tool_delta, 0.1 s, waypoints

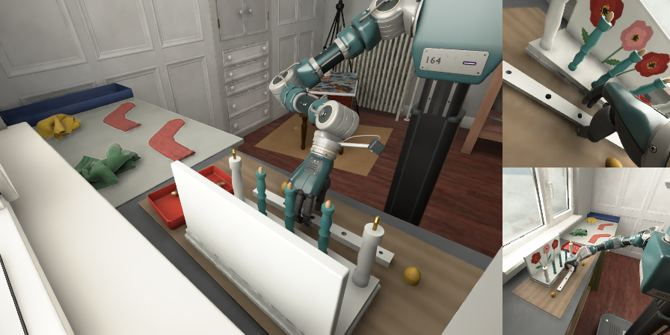R 119 443 469, 0 100 0, -68 0 -73, 43, tips 15 18 124, 23 76 126, 6 76 125, -10 40 66, -21 39 60. Base. Camera 484, -3 55 84, 100 5 0

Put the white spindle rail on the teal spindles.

R501500513500500500501t500500500i501500500m500500500r500500500l500500500 B500499500
